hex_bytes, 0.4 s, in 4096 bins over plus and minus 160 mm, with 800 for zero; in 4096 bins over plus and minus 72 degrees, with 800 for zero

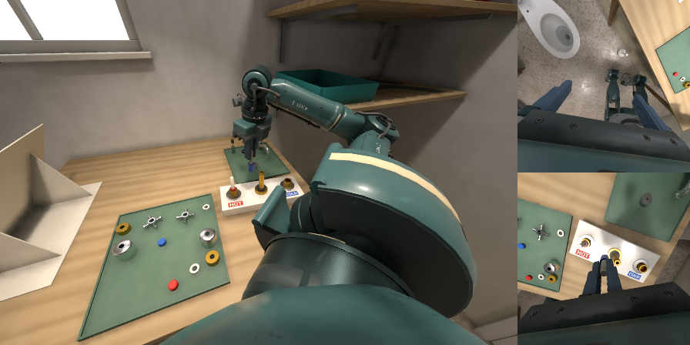R -26 285 460, -11 99 10, 64 0 77, 11. L -380 142 -194, 0 100 0, 49 0 87, 110. Base. Head -61 38. Camera 1305, 0 61 79, 100 0 0

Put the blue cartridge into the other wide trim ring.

53AB8D8B47EB8048B7FFF800800800800800800000800800800800800
